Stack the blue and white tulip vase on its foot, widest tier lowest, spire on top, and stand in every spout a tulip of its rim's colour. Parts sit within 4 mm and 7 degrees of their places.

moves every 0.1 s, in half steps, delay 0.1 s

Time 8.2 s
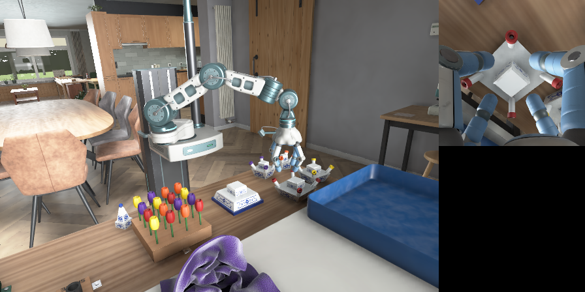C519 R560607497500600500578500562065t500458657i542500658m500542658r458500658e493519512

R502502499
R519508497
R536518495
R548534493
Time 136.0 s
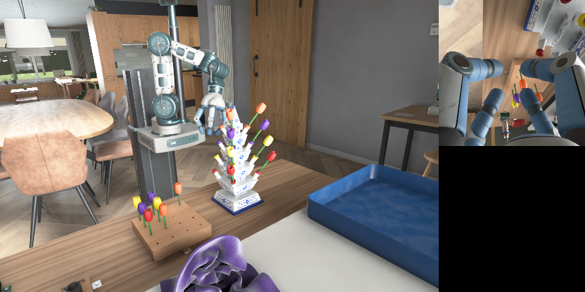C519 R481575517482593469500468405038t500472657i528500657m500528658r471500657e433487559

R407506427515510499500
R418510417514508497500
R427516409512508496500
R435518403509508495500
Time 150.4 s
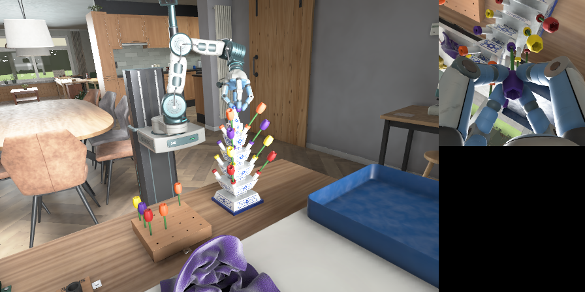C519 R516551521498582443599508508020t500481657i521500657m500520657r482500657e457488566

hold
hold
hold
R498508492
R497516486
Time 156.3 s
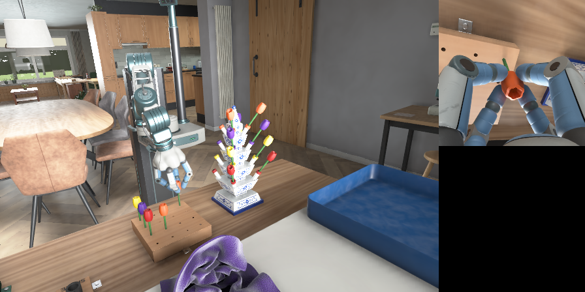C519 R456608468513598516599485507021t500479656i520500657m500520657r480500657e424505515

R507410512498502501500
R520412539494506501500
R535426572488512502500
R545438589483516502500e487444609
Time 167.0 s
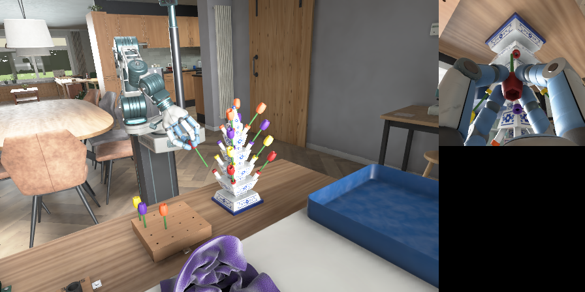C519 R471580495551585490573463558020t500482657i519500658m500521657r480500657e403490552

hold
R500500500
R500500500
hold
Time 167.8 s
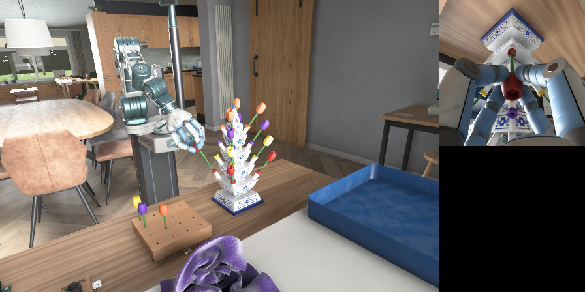C519 R474584496552585491572462559020t500482657i519500658m500521657r480500657e405490550

R518534495
R519534497
R514526497501500497500
hold
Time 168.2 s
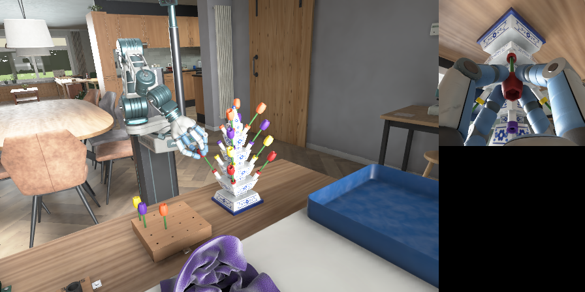C519 R477590495554584491571461559020t500482657i519500658m500521657r480500657e408492545

hold
hold
Rm500473484
Rt500513494i479500489m500479489r519500490
Rt500504498i493500497m500493497r507500497
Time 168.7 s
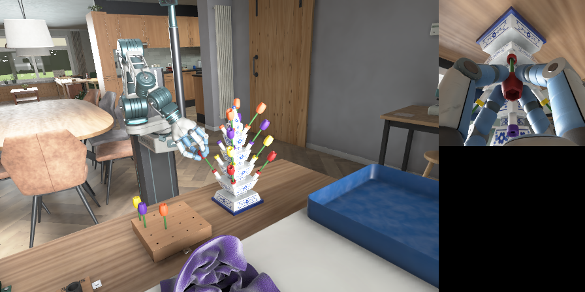C519 R477590495554584491571460559021t500481657i520500658m500521657r479500657e408492545

Rt500499500i501500500m500501500r499500500
Rt500497500i503500500m500503500r497500500
Rt500495500i505500500m500505500r495500500
Rt500491500i509500500m500508500r492500500
Rt500493500i507500499m500505500r495500500
Ri504500499m500502500
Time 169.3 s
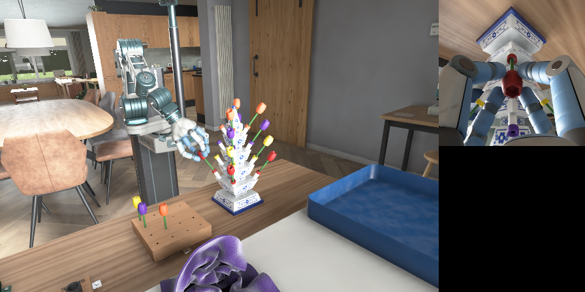C519 R477590495554584491571460559035t500473657i527500658m500528658r473500657e408492545

Ri501500500
R500498500
R496494502
R486476503
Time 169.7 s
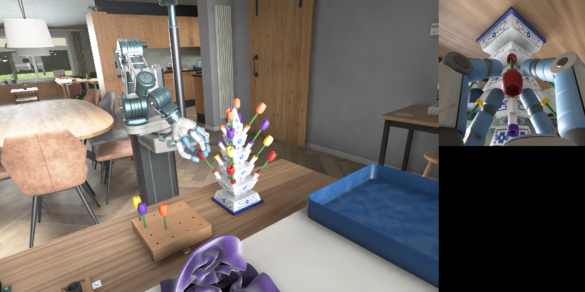C519 R477590495554584491571460559038t500471657i529500658m500529658r472500657e408492545

R471460501499498503500
R450460483497490508500
R437472461497480515500
R432492439497474520500
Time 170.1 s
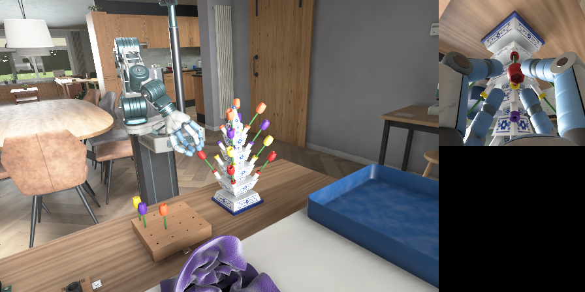C519 R468583492550586493569465564038t500471657i529500658m500529658r472500657e404491548

R431508430496470522500e499524446
R434516426495468525500e502530440
R434518426493466526500
R435518428493468526500
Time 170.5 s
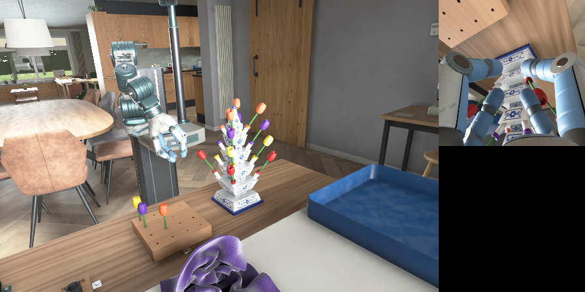C519 R453585477535594500557478579038t500471657i529500658m500529658r472500657e404496536

R437518427493468526500
R434516426493468526500
R434518426493468526500
R437518427492468524500
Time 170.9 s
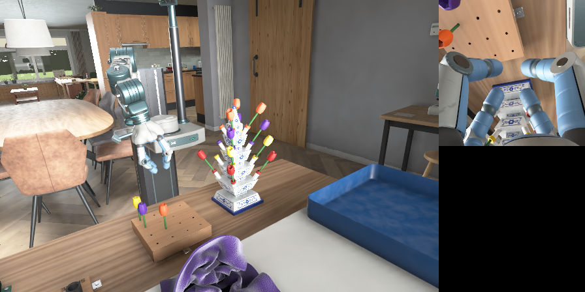C519 R439589462518598503539490591038t500471657i529500658m500529658r472500657e406503525

R438520429492468524500
R444536437494472523500
R454554447495476521500
R473570467496486514500
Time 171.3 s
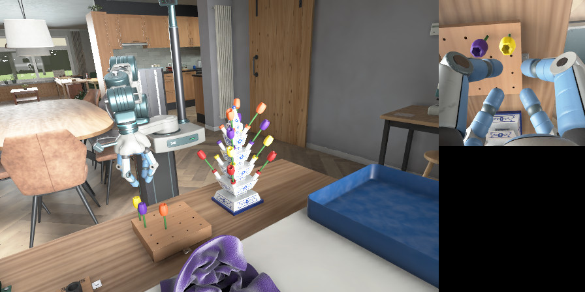C519 R427596449503600502521498598038t500471657i529500658m500529658r472500657e409511515

R488578486497494506500t500505500i494500500m500495500r505500500
R498572496
R502558499t500505500i494500500m500495500e501526493
R503534501t500505500i494500500m500495500r505500500
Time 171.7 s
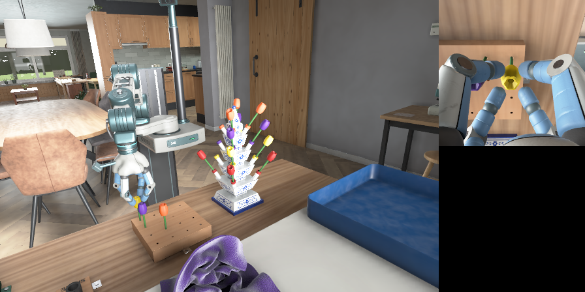C519 R425610447500600501518499598029t500476657i524500658m500524658r476500657e410517512

Rt500505500i494500500m500495500r505500500
Rt500505500i494500500m500495500r505500500
R500500500t500503499i494500498m500495498r505500498
Rt500509495i484500491m500485492r515500492
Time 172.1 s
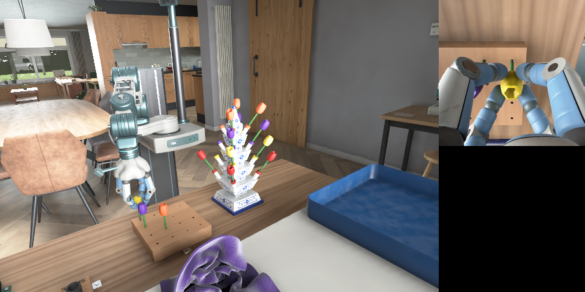C519 R425612447500600500518500598023t500480658i520500659m500521658r478500658e410518512

Rt500515491i475500485m500476486r524500486
Rt500517490i473500483m500474484r526500484
R500492500t500516491r525500485
R500484500
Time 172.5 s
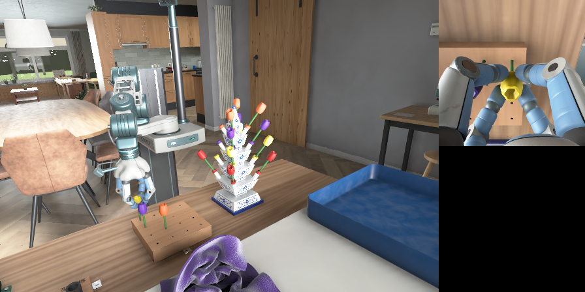C519 R425612447500600500518500598020t500481656i519500657m500520657r480500657e410518512

R500470500
R500456500m500475485
R503430501
R508412507499498498500
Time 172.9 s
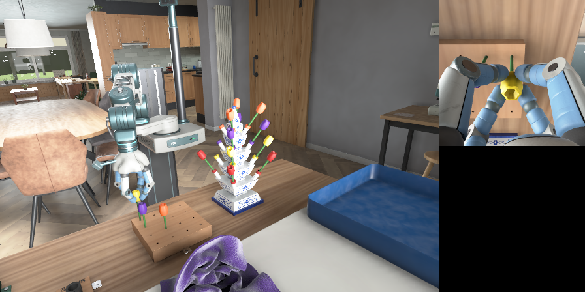C519 R425602447500600500518500598020t500481656i519500657m500520657r480500657e410514514

R529416530497496490500
R551432554495492482500
R564444570493490479500
R570450576492488477500
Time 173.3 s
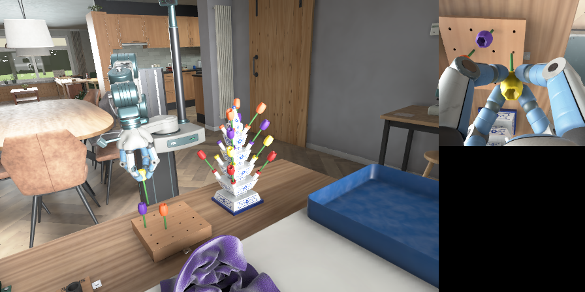C519 R434587456510599496513502599020t500481656i519500657m500520657r480500657e407504525

R573454579494488476500
R573454579495488473500
R574454576495488473500
R572454577493488474500
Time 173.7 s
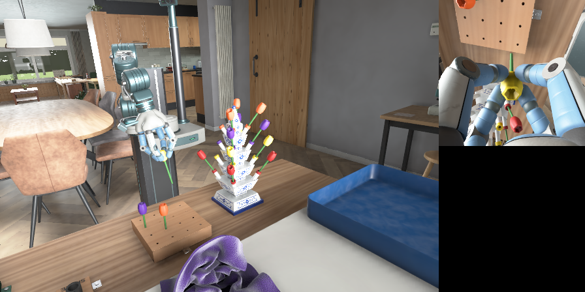C519 R450577472527596492506506600020t500481656i519500657m500520657r480500657e404495539

R573456579494488476500
R573456579494488476500
R574456576493488474500
R571460571494490476500
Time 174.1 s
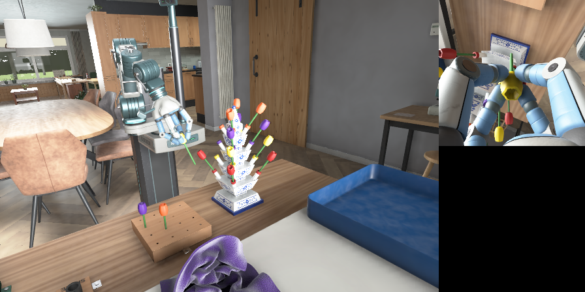C519 R465568488543590490499512599020t500481656i519500657m500520657r480500657e401490552

R559480552497492481500
R546502532498494488500
R527510513
hold
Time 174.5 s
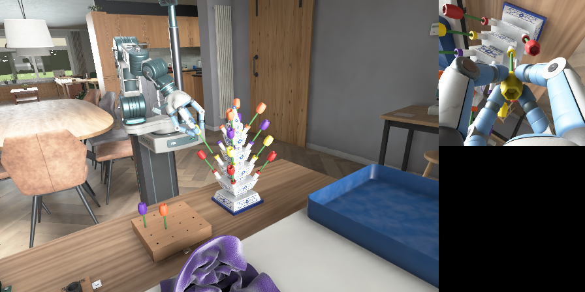C519 R475566495552585490496514599020t500481656i519500657m500520657r480500657e401489555

hold
hold
hold
hold
R507508501t500515493r525500485
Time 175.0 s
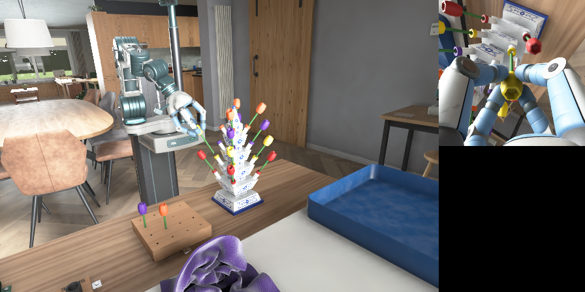C519 R475566495552585490496514599020t500481656i519500657m500520657r480500657e401489555

R513518500
R518528500502498499500e508512485
R519534497
R518534495
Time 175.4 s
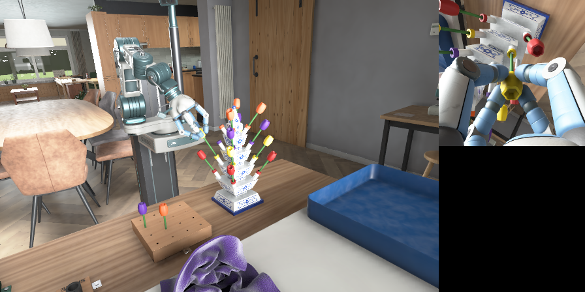C519 R478571495552585491496513599020t500481657i519500657m500520657r480500657e403491552

R520532494
R512520496
hold
R500500500500500500500
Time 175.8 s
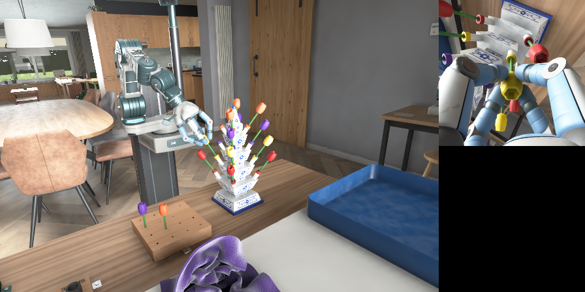C519 R481576494552585491495513599020t500481657i519500657m500520657r480500657e405492550

hold
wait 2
Rt500508497i486500493m500487494r513500494
R500498500t500499500i499500500m500499500r501500500
Rt500498500i502500500m500502500r498500500
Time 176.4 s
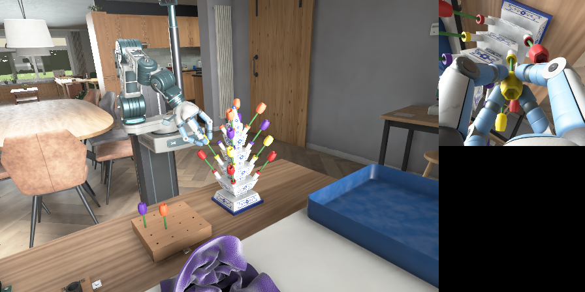C519 R481576494552585491495513599021t500480657i520500658m500521657r479500657e405492550

Rt500496500i504500500m500504500r496500500
Rt500493499i508500499m500507499r493500499
Rt500494500i508500499r493500500
Ri505500500m500504500r496500500
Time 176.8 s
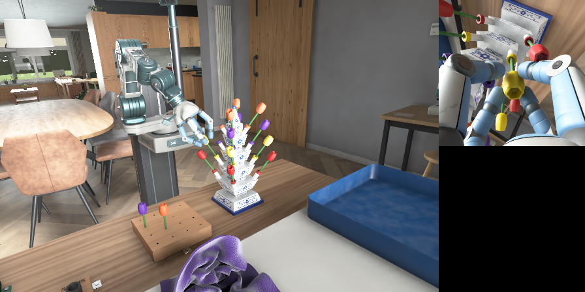C519 R481575494552585491495513599034t500473657i527500657m500527657r473500657e405492550

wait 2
R498498501
R492486502
R480468504
R461462491502504504500
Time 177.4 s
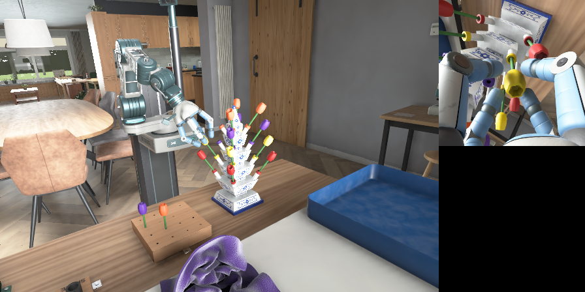C519 R480574495552585491495513599037t500472657i529500658m500528657r471500657e404491551

R446474465506510511500
R436498439508516516500
R436522421510520519500
R438536413509522522500
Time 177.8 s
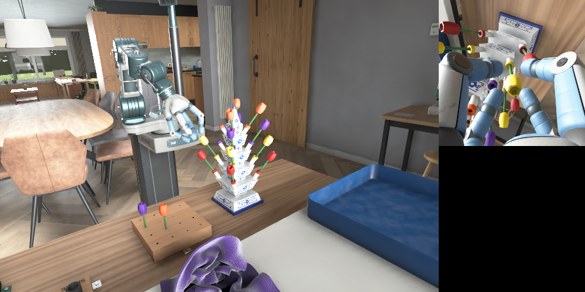C519 R468570486545589491503509600037t500472657i529500658m500528657r471500657e403492547

R438540408510522524500
R439540410510522524500
R437540411510522524500
R437540411508522523500
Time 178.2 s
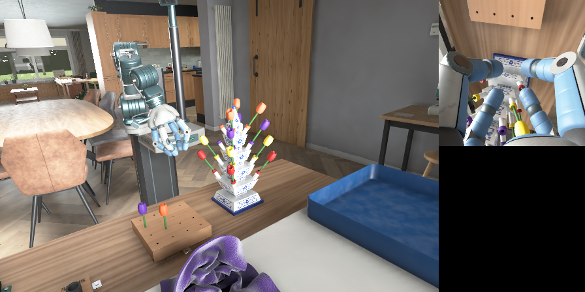C519 R455578468528596493517502598037t500472657i529500658m500528657r471500657e407498532

R438540408508524523500
R438542408509524525500
R440542407509522525500e530566419
R446550418507520521500
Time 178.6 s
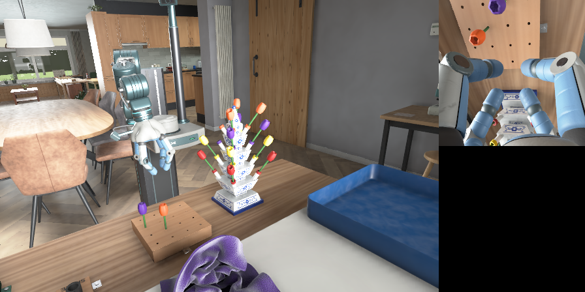C519 R441587449511599497533499594037t500472657i529500658m500528657r471500657e413509516

R456562433505518518500
R472572456502512512500
R488580477
R495576491499502503500t500504500i494500499m500496500r504500500
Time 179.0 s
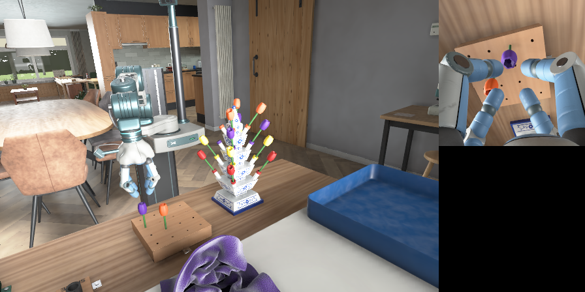C519 R433600437501600500543499590037t500472657i529500658m500528657r471500657e416521506

R499566498i494500499
R503546501t500504500i495500500m500495500r504500500
Rt500504500i496500500m500495500r504500500
R500504500t500504500i496500500m500495500r504500500
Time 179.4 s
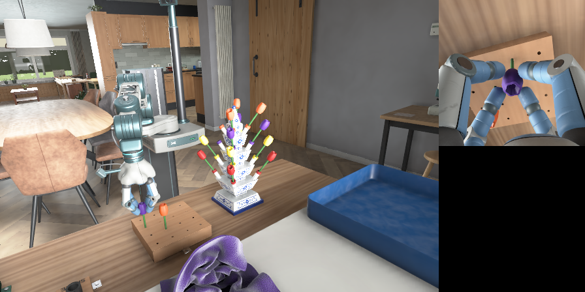C519 R432612437500600501543499590028t500476657i523500657m500524657r475500657e417525504

Rt500504500i496500500m500495500r504500500
Rt500499500i496500500m500501500r500500501
Rt500505497i491500496m500490495r509500496
R500494500t500512494i482500490m500480489r519500490
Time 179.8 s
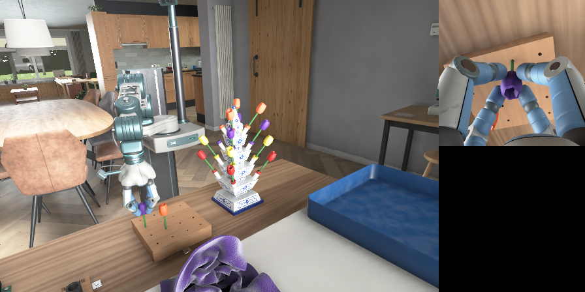C519 R432612437500600500543500590025t500478657i520500658m500522658r477500658e417525504

R500486500t500513494i482500490m500480490r520500489
R500470500t500511495i484500491m500482491r518500490
R501456502
R501430502
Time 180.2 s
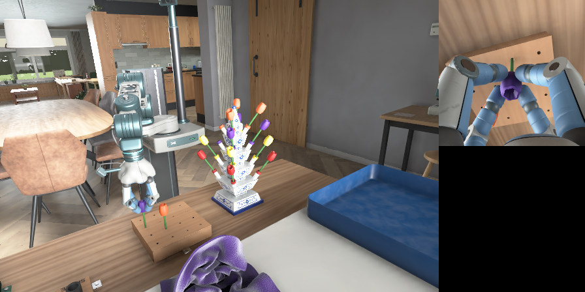C519 R432608437500600500543500590021t500480656i519500657m500520657r479500657e417522505

R505412506499496498500r518500491
R522410529495488494500e485452540
R539422556492480489500t500512494i481500489m500480489r521500489
R548432574492474484500t500514493i479500488m500477487r523500487
